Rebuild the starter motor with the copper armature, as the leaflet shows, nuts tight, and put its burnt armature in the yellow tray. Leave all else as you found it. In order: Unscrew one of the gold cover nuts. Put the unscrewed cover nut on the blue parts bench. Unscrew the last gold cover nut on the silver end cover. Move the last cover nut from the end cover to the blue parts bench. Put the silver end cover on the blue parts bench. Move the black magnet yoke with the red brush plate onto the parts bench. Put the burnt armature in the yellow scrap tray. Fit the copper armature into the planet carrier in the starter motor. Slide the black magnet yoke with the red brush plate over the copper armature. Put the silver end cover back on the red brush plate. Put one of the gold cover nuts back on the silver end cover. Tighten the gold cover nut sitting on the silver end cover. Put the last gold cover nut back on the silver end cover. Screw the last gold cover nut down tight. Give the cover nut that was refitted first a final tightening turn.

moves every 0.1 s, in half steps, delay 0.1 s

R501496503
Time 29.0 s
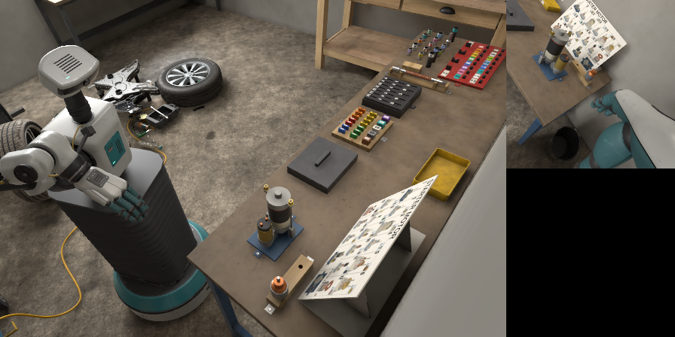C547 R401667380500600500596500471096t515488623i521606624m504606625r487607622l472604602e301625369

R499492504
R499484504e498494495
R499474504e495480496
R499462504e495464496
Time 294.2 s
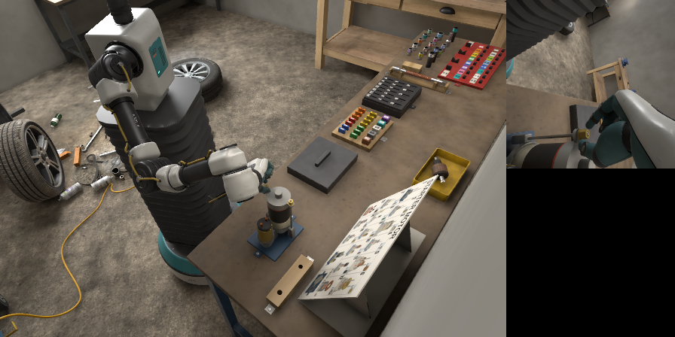C547 R492692411542589519481488597008t515530624i516564626m506543574r490540566l479539559e412673412

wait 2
Rt500501501i500497500
R497496501500502500500t500504501i500494500
R497496503499504502500i500494500
R499496504499504502500t500506500i501493500
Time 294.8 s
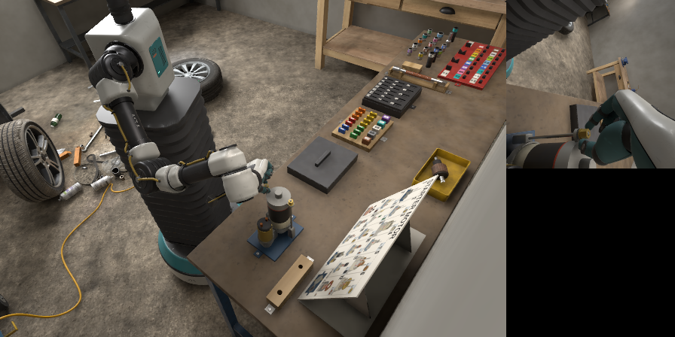C547 R492692410542589519482488598005t515532625i515560626m506543574r490540566l479539559e412673411

R499496504499508504500t500507499i500499499
R499496504499518508500t500505498i501494498
R501496504501550522500t501509497i502489496m500500498r500500498l500500499
R504494508503582533500t502514495i503484494m500500497r500500497l501500497
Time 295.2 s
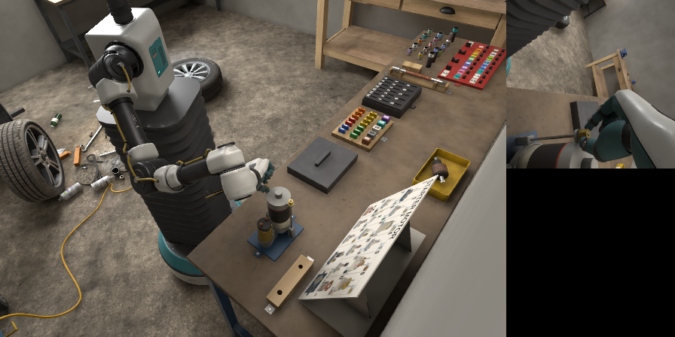C547 R492692410539591514494487599001t514535625i516559626m506543574r490540566l479539559e410674411

R504494508507598534500t503514495i503482494m500500497r500500497
R502494505513604530500i502483494m500500497r500500497l501501497
R503496503517604523500i502484494m500500497r500500497
R502496501518602517500m500500497r500500497l500500498
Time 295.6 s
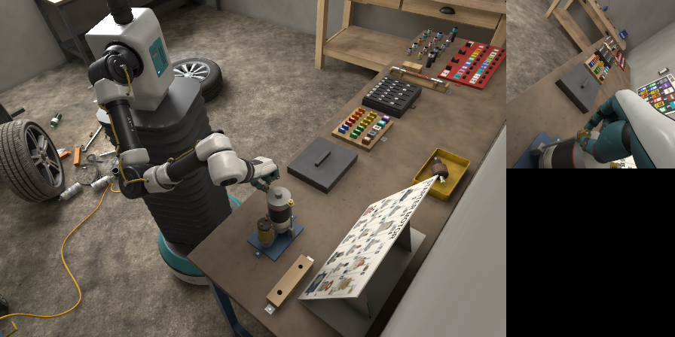C547 R492692411520598499563488577000t514535624i516558626m506543570r490540562l479540556e401677411

R499496502516602510500m500500497r500500497l500500498
R499496502513600505500
R499496502510596501500m500500497r500501497l500501498
R499496504506592500500
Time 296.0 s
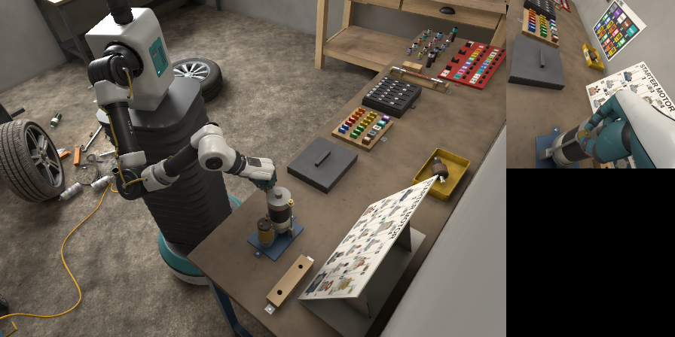C547 R492692410513599499598488514001t515535624i516558626m506544567r490540559l479540553e394685416

R499496504503588499500m500500497l500501498
R499496504503586499500r499501499
R499496504504588499500
R499496504504590499500t502515495m500501498r499502499
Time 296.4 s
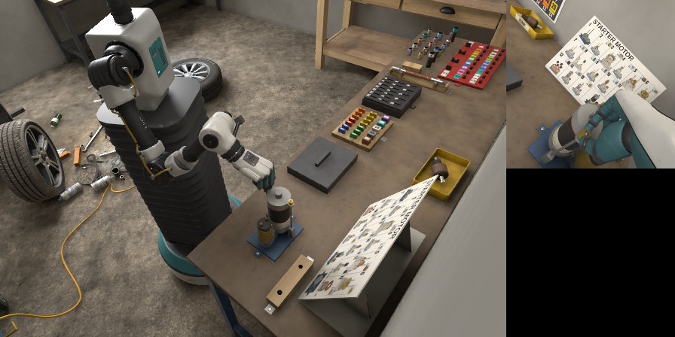C547 R492692410512599495587487452001t515535624i516558626m506544564r490541557l478541551e405697440

R499496504506598494500
R497498503508608488500
R496498505507610481500
R495498507502610475500
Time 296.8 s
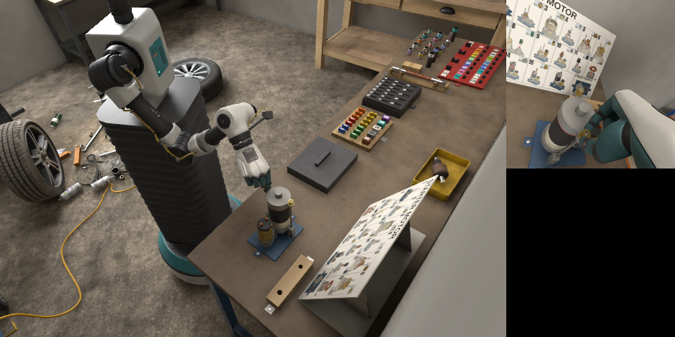C547 R492692411515599492530488405001t515535624i516557626m506545563r490543556l478542551e420698463

R495498507496610469500
R497498509491608465500
R499500510481604464500
R499500510476594466500
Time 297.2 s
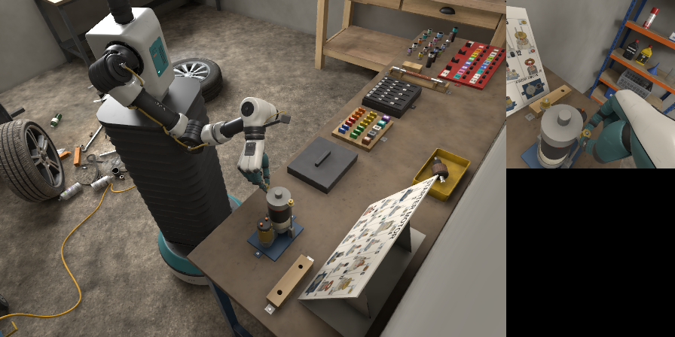C547 R492692411524592468443487419001t515535624i516557626m506545563r490543556l478542551e431692473

R499498508481564476500
hold
hold
R497496501500500500500
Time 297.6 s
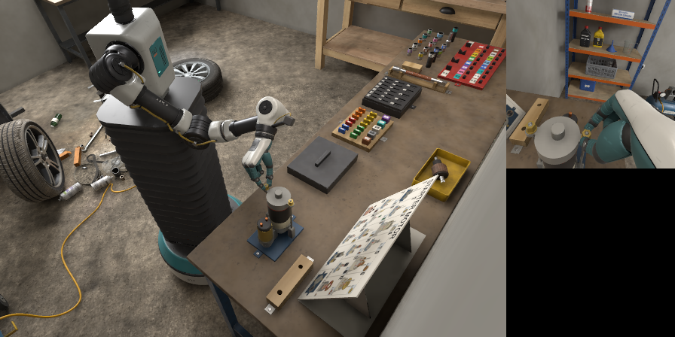C547 R492692411522586454422488439001t514535624i516557626m506545563r490543556l478542551e434689474

hold
Rt502512497i502488496
R497496501505488504500t501505499i501495499
R498496499509470510500t500499500i500501500
R498494495516442520500t500497500i500503500
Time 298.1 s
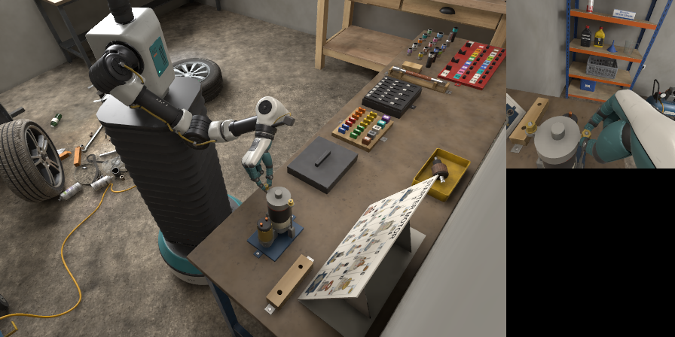C547 R492692411523587456424488436002t514534625i516558626m506545562r490543556l478542551e434689474

R498494493519416530500t500495499i500505499
R499494496515400535500t500495499i499506499m500500502r500498503l500499503
R501494496508392537500t500497500i499504500m500499507r500498506
R503494499502390532500t500500501i499501500m500499505r500498506l501497504
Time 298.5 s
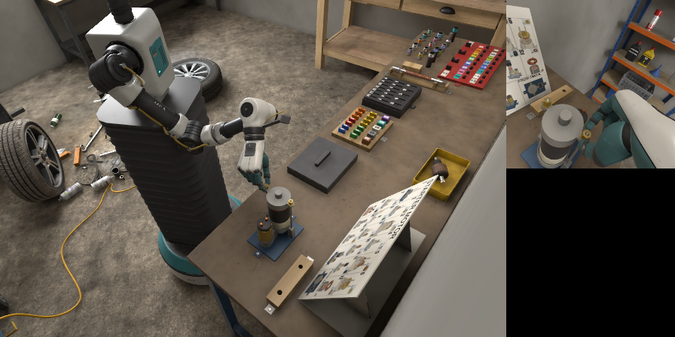C547 R492692411522596481472487405009t515529624i516563625m507545563r490542557l478541552e428694471

R502496501495390528500m500498505r500500502l501499504
R499496502491390520500i500499500m500498504r500500502l501499504
R499496502491396514500r500500502
R499496502493402508500m500500502
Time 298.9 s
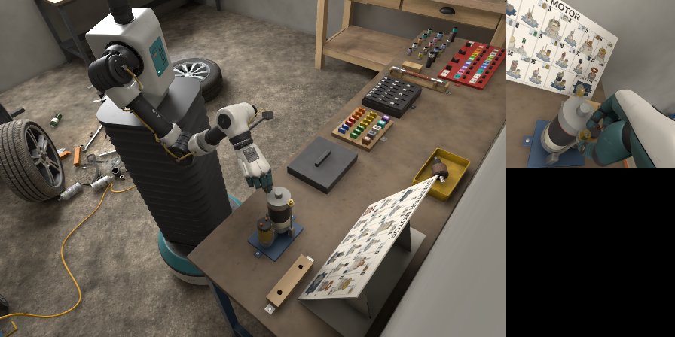C547 R492692410512599492551487415009t515529625i515564625m507542570r490540562l479539557e418698461

R499496502494410504500m500501502r500500502l500500502
R497498501497414503500r500500502
R499498502497416501500r500500502
R499496504497414501500m499501501
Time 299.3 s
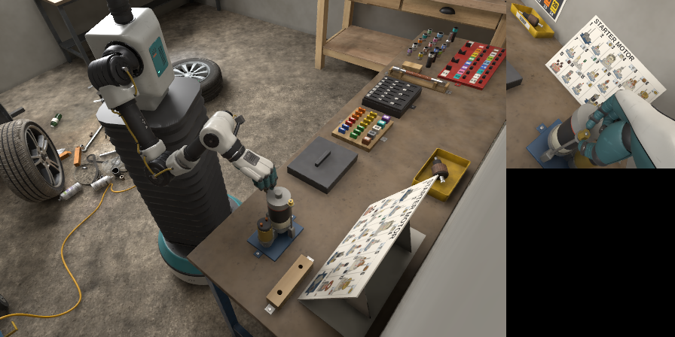C547 R492692410511599495594488467009t515529625i515564626m507542572r490540565l478539560e404696437

R499498504496410501500m499501501
R499498502492406497500m500501501
R500498500489402494500
R498496499485398488500
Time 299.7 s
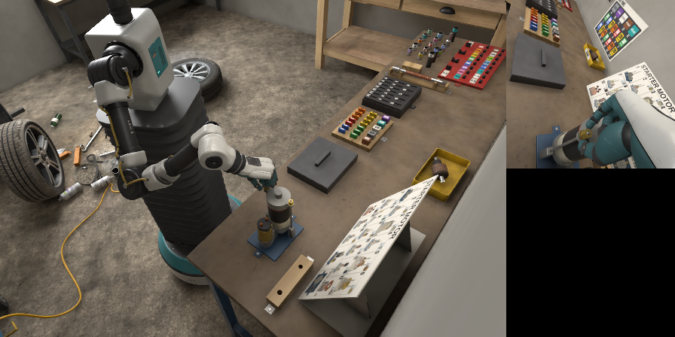C547 R492692411513599498594488532009t515529625i515564626m506543573r490540566l478539560e395684415

R498496499484398484500
R496498499484398478500
R494498500487396470500
R492500497492398463500
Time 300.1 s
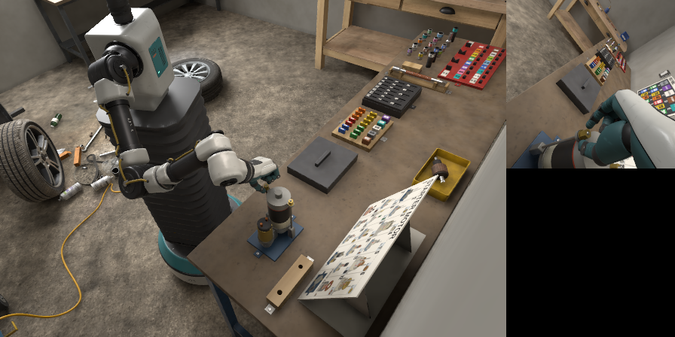C547 R492692410525597501545488589009t515529625i515564626m507543574r490540566l478539560e402677410

R495500496498400457500
R497498497502422465500
R497496501502460482500
hold
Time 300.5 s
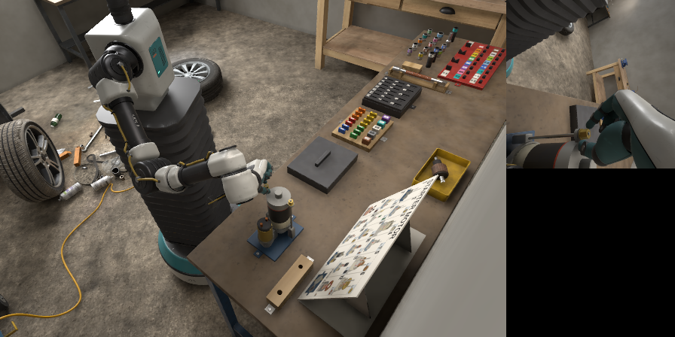C547 R492692410544587523475488596009t515529625i515564626m507543574r490540566l478539560e413673411

hold
R497498503500500500500
R499498502
hold
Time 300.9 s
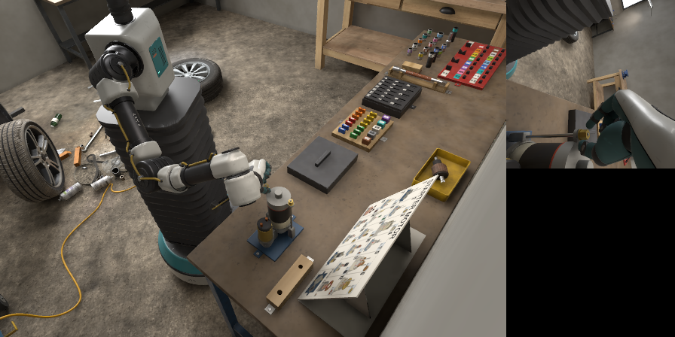C547 R491692410545586525470488595009t515529625i515564626m507543574r490540566l478539560e414672412

hold
Rt500507500i500495500
R497496503499502502500
R497496503499504502500t501507499i501494500
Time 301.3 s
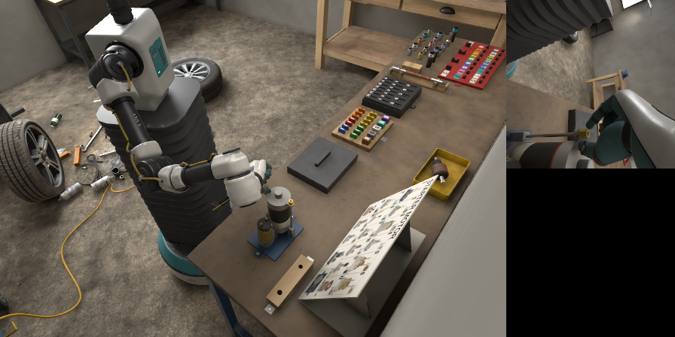C547 R492692410545586525470488595007t515531625i515563626m507543574r490540566l478539560e414672412

R499496504499506502500t501502499i501494500
R499496504499508504500t501505499i501496499
R499496504497518508500t501511497i501492497m500500499r500500498l501500498
R502496507497550522500t502516495i502487495m500500497r500500497l501500497
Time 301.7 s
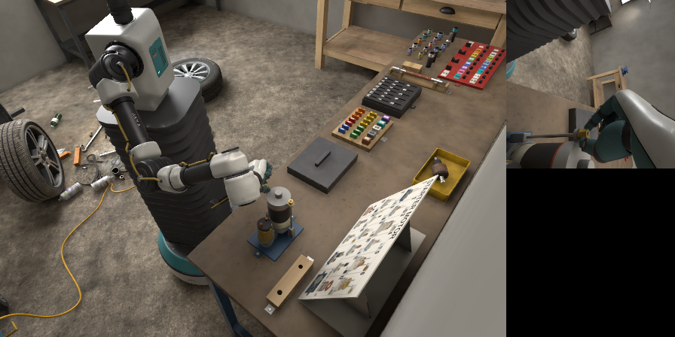C547 R492692410544587523474487596002t515534625i516559626m507544574r490540566l478539560e413672412

R504494508498582535500t502517494i502486494r500500497
R504494508506598538500m500500497r500500497l501500497
R504494506512602534500t502515495m500500497r500500497
R502494505516602527500t503515495m500500497r500500497l501501498
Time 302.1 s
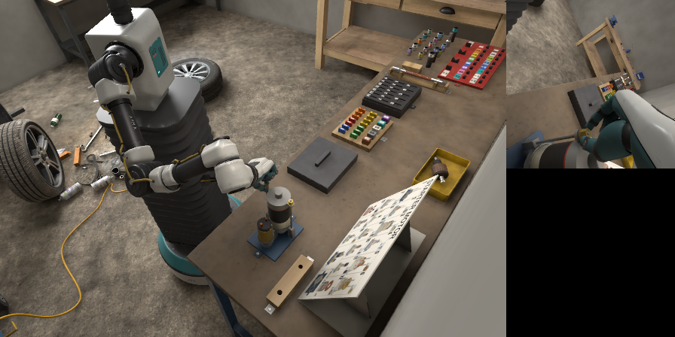C547 R492692410530595503528488595000t514536624i516559625m507544571r490540563l479539557e405676411

R503496503518604521500m500500497r500500497l500500498
R503496503519604513500
R501496503516604508500m500500497r500501497l500500498
R501496504513604505500
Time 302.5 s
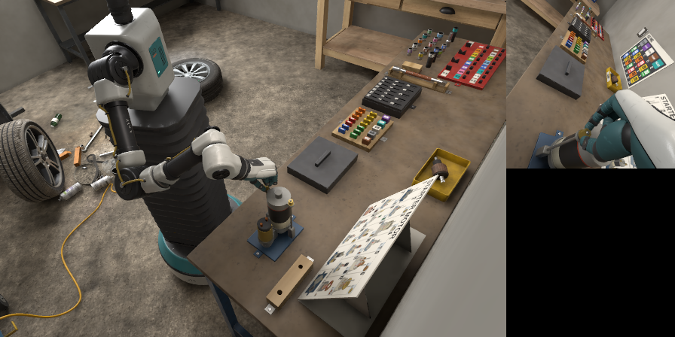C547 R492692410514599499586488549000t514536624i516559625m507544567r490540559l479539554e395681413

R501496504508594501500m500500497l500501498
R501496504504588499500
R501496503503584499500m500501498r500501499l500501499
R501496503503586499500
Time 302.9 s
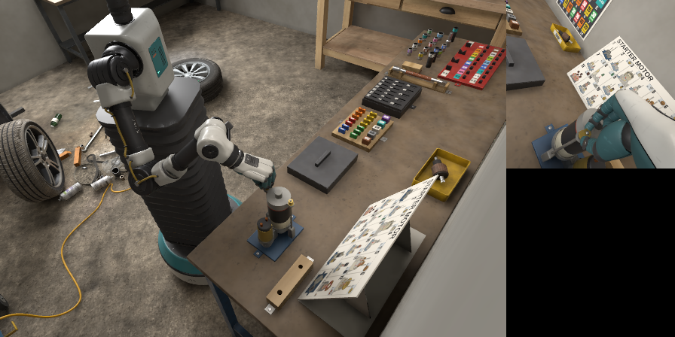C547 R492692410512599498597487480000t514536624i516559625m507544564r490541557l478540552e400694430

R501498503503588499500
R499498502505594498500r499502499l500501499
R499498502507604492500
R499498504508610484500
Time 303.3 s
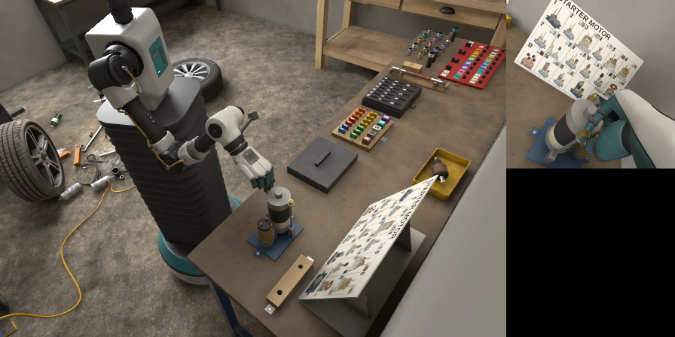C547 R492692411512599494565487425001t514536625i516558625m507545563r490542556l478541551e415699456

R496498505506612477500
R496498505501610473500
R497498508494608468500
R497500509485604465500
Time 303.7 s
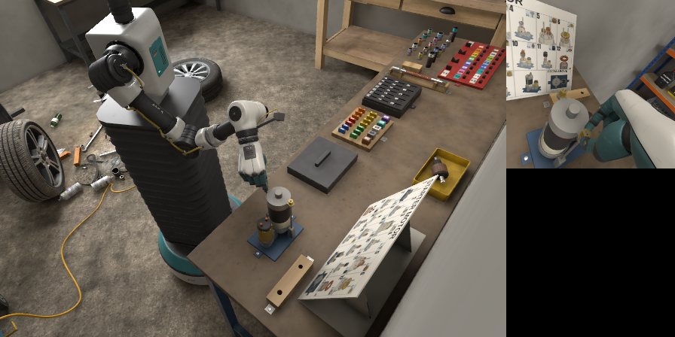C547 R492692411520597486488488401001t514535625i516558625m507545563r490543556l478542551e426695470

R499502510476600464500
R499500510478582473500
R498498506488544485500
hold
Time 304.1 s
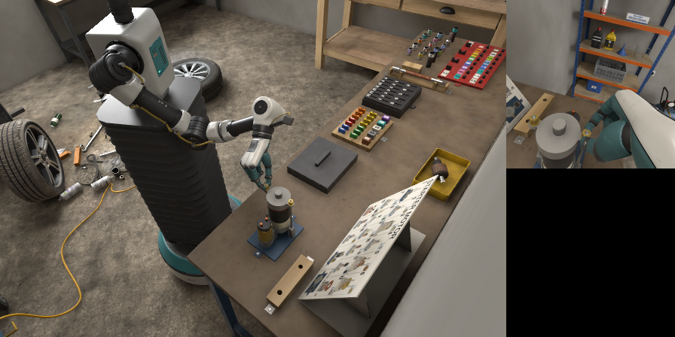C547 R492692411523587457425487435001t514536625i516558625m507545563r490543556l478542551e433690474

hold
R498496499504486506500t504513496i502489497
R497496497511468512500t501505499i500496499
R498496495517438523500t500499500i500501500
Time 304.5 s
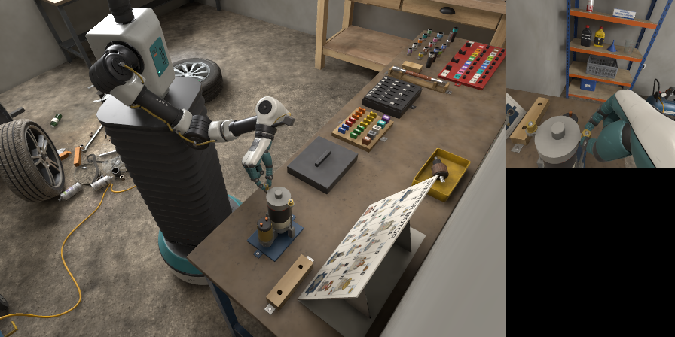C547 R492692411523587456424488436001t514535625i516558625m507545563r490543556l478542551e434689474

R498496493521412531500t499497500i500503500
R500496494517396536500t499496500i499504500
R501494496508392537500i500503500
R503494499499388534500i500501499
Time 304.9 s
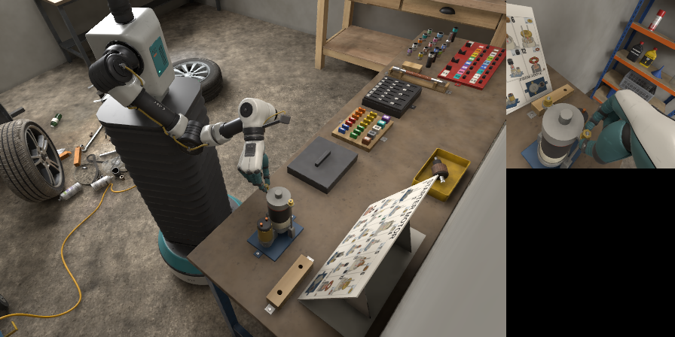C547 R492692411522596482473488404007t514531625i516561625m507545563r490543556l478542551e427694471

R502494501493390525500t500498500m500500502r500499502l500499501
R499496502492390518500t501499499i500501500m500498504r500498504l500499503
R499496502491396514500m500499504r501497505l501498506
R499496502493404508500m499499507r500499506
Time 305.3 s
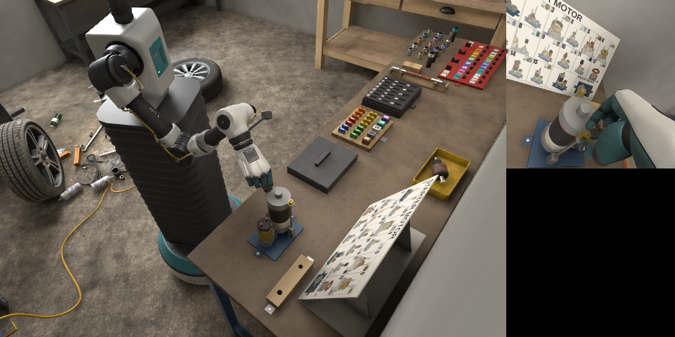C547 R492692410511599493561488422009t514529625i516563625m507544566r490541558l478540553e415699455

R499496502495412502500t501500500l501500502
R499498504497416501500m500500505r500500504l500500502
R499498504497416501500r500500502
R499496504497412501500m500500502r500500502
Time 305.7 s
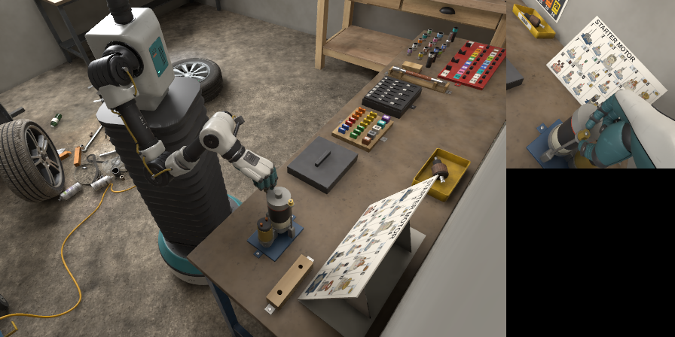C547 R492692410512599495594487468009t515529624i516564625m506543572r490541564l478540557e404696437

R499498502496408501500l501500502
R499498502492406497500
R500496500487402494500
R497496501485398488500
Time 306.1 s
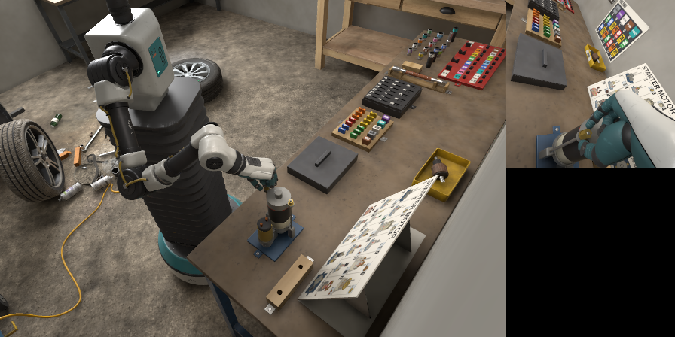C547 R492692411513599499593488533009t515529624i516564625m506543574r490541566l479539559e395684415

R496498501484398484500
R496498499485396476500
R494498498488398468500
R494498498492398461500
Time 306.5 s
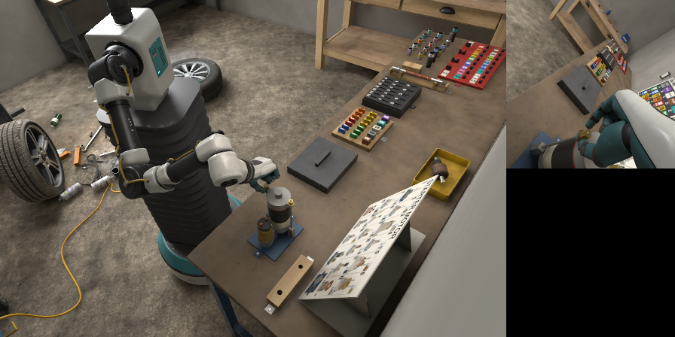C547 R492692411526597501543488589009t515529624i516564625m506543574r490541566l479539559e402677411

R493500495498398457500
R495498496501426466500
R497498501501464484500
hold
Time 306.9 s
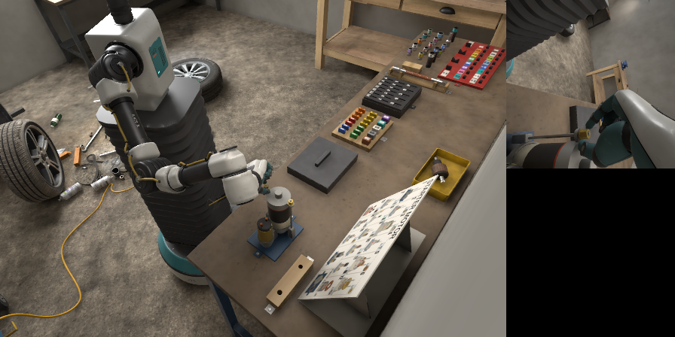C547 R492692410545586524472488595009t515529624i516564625m506543574r490541566l479539559e414672412

hold
Rt500501500i499501500
Rt500505500i500497500
R499496502500502500500
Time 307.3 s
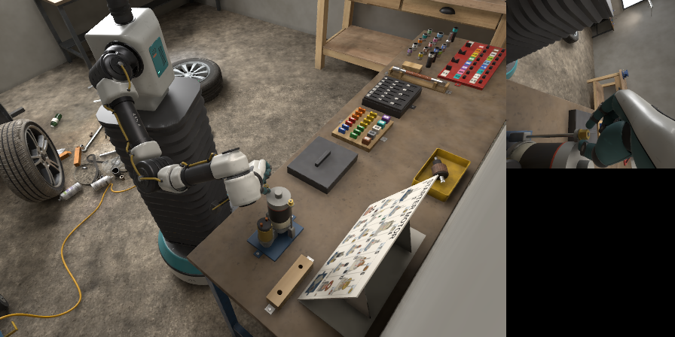C547 R491692410545586525470488595009t515530624i516564625m506543574r490541566l479539559e414672412

R499496502499504502500t500504500i500496500
R499496504499504502500t500504500i500496500
R499496504499508504500t500504500i500496500
R499496504497518508500t500501500i500499500
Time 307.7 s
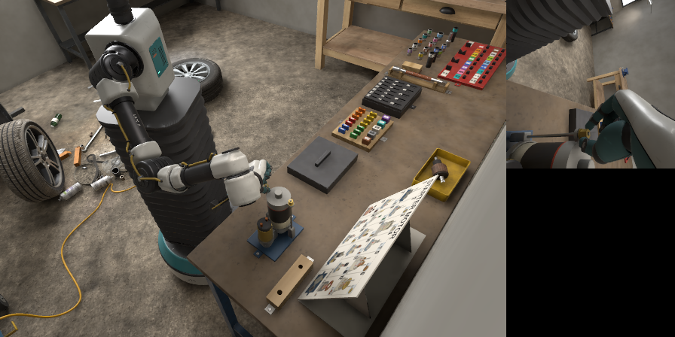C547 R492692410544586524472488595003t515534625i516560625m506543574r490541566l479539559e413672412

R502496507498550523500t501506498i501495498
R503494510500584536500t501511496i502490496m500500497r500500497l500500498
R504494508505600540500t502514495i502487495
R504494506512600534500m500500497r500500497l501500497
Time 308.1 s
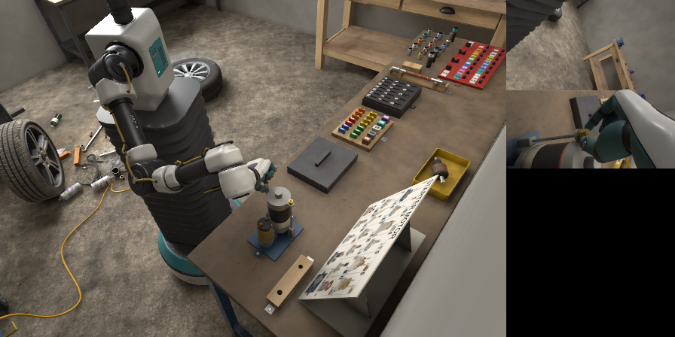C547 R492692410535593509509487599001t515535624i516559625m506543573r490541565l479539559e407675411

R503496503514602526500i502487496m500500497r500500497
R503496503516604520500m500500497l501501498
R501496503518604515500m500500497r500500497l500500498
R501496503516606508500
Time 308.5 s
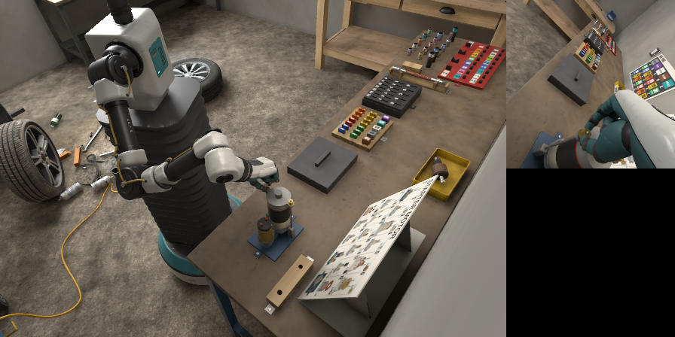C547 R492692410517599498576488564000t515536624i516559625m506543569r490541561l479540556e397679411

R501496503512602502500i502487495m500500497r500501497l500500498
R501496504508594501500
R501496504504588499500m500500497r500501498l500501498
R501496504503584499500
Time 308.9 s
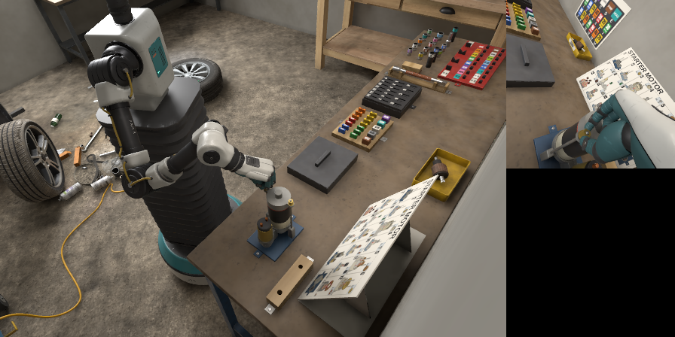C547 R492692410512599498599488495000t515536624i516559625m506544566r490541558l479540553e397691424

R499498504503586499500m500501498r500501498
R499498502504588499500t503514496l500501499
R499498502506596496500
R499498504507604492500
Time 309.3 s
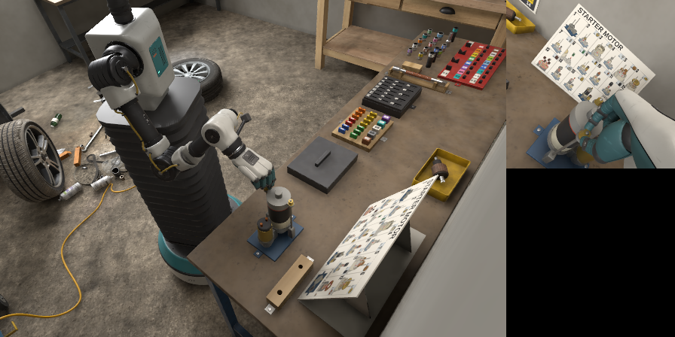C547 R492692410512599494577487438001t515535624i516558625m507544563r490542556l478541552e411699450

R496498505507610486500
R496498505506614477500
R496498505502610471500
R497500508494608468500
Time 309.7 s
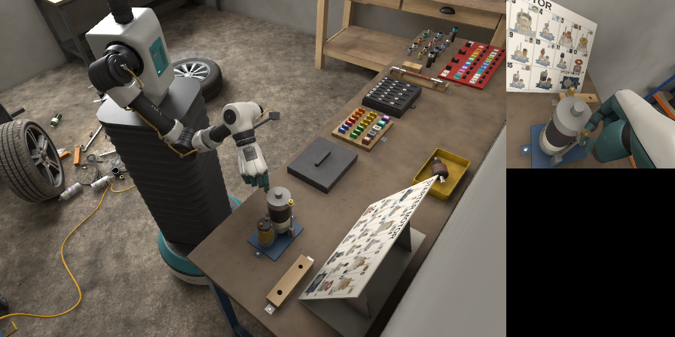C547 R492692411517598489508488401001t515535624i516558625m507545563r490542556l478541551e424696468

R497500509485606465500
R499500510476598464500
R499500508478578473500
R498498506486542485500
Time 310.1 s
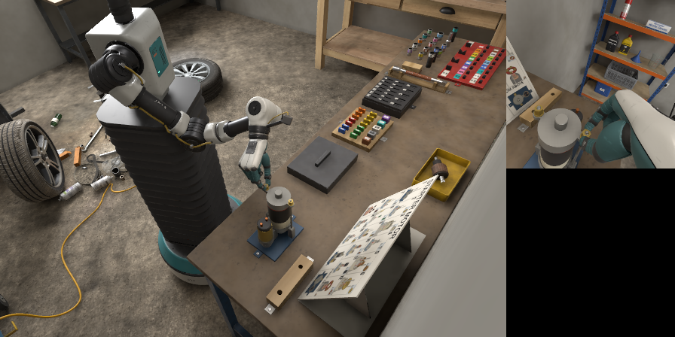C547 R492692411524590464435487425001t515535624i516558625m507545563r490542556l478541551e432691474

hold
R497496501500502500500
hold
hold
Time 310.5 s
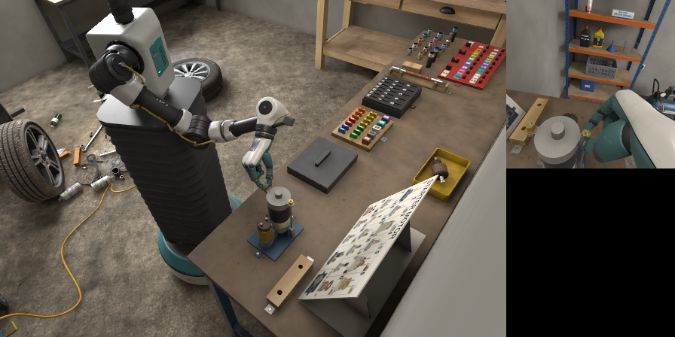C547 R492692411522586454422488439001t515535625i516558625m507545563r490542556l478541551e434689474

R498496499505486504500t502508498i501494498
R496496499511468510500t500501500i500499500
R498496495518438521500t500498500i500502500
R498494493521412531500t500496500i500504500
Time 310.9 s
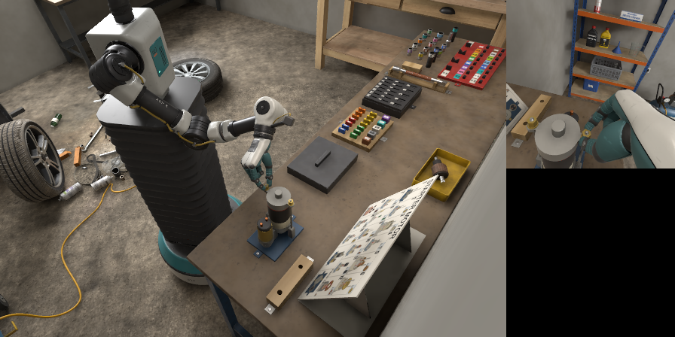C547 R492692411523589460429488431002t515534625i516559625m507545563r490542556l478541551e433690473

R500494494515398535500
R501494496507394536500
R502496501499388534500t499500499i499500500
R502496501495386528500i500499500
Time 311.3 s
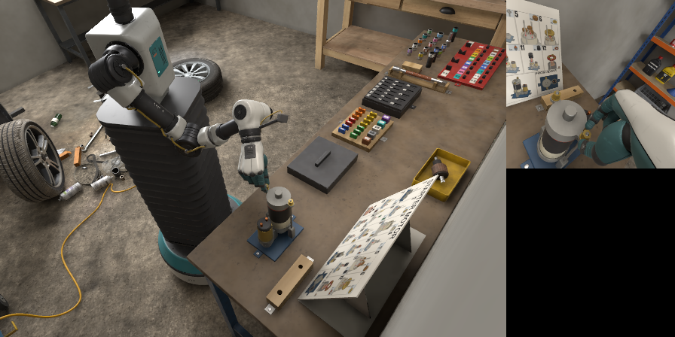C547 R492692410519597487493488401008t515530625i516562625m507545563r490542556l478541551e426695469

R499496502492392518500t500499500i499500500m500498503r500498503l500499503
R499494502492398512500t500499500i500501500m500499507r500498506
R499496502493406508500m500499507r500500505l501498504
R499496502494410504500i500501500m500500503r500500503l501499504
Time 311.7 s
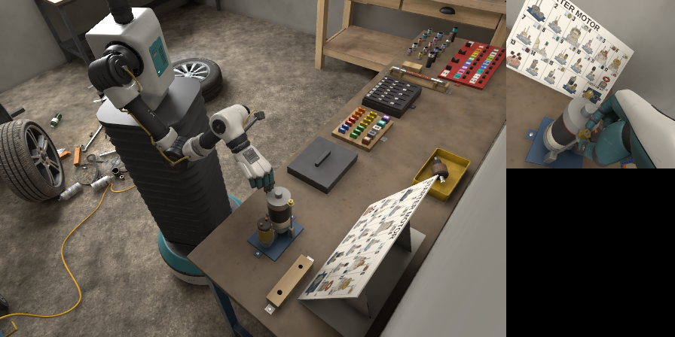C547 R492692410511599493567487427008t515530624i516563625m507543566r490540559l478540553e415699456

R499498502497414501500m500500502r500500502l501499504
R499498502497414501500m500500502r500500502l500500504
R497498503497414501500r500500502l500500502
R497498503496412501500m500500502r500500502l500500501
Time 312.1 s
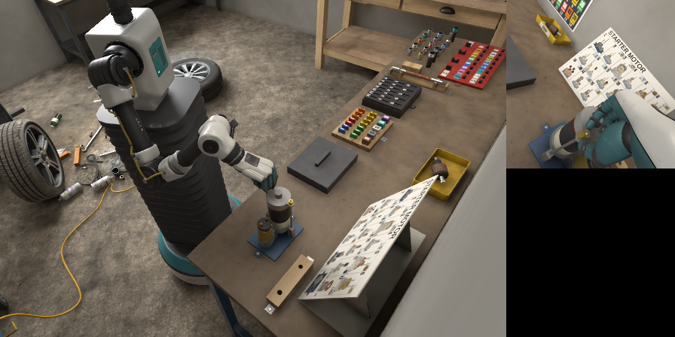C547 R492692410512599496598488484009t515530624i516564625m507543571r490541563l479539558e400694430

R499496502492404497500m500500502r500500502
R500496500489400494500
R500498500485398488500m500501502
R498498499482398483500
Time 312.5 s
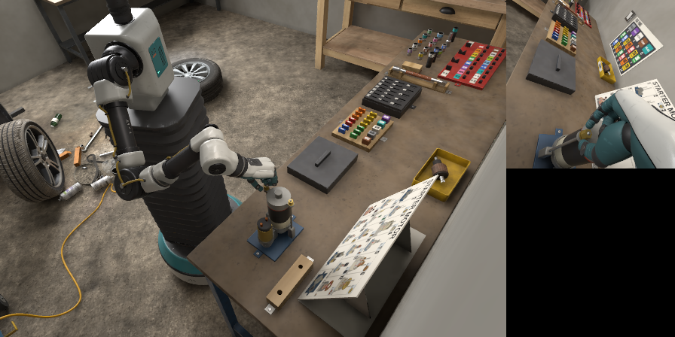C547 R492692411515599499585488551008t515530624i516564625m507543573r490541565l479539559e396681413

R496498499485398476500
R494498500488396468500
R492498497492398461500
R493498495498398457500
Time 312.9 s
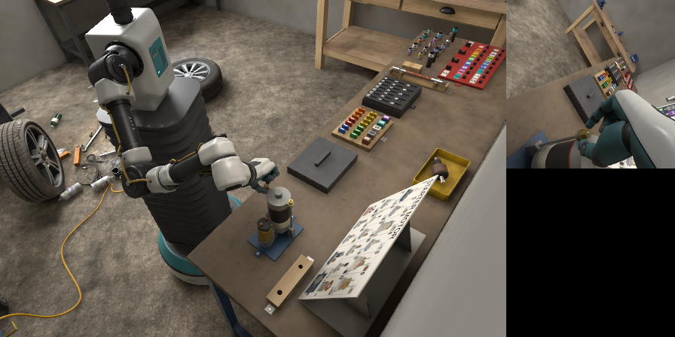C547 R492692411531595504525487596009t515530624i516564625m507543574r490541566l479539559e405676411

R497498497503426467500
R499498502501466484500
R499498502499492496500
R497498503
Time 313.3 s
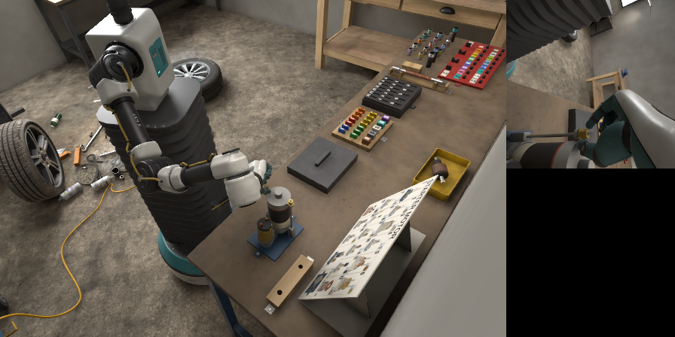C547 R492692410545586525471488595009t515530624i516564625m507543574r490541566l479539559e414672412

hold
hold
Rt500505500i500496500
R499496502499502502500
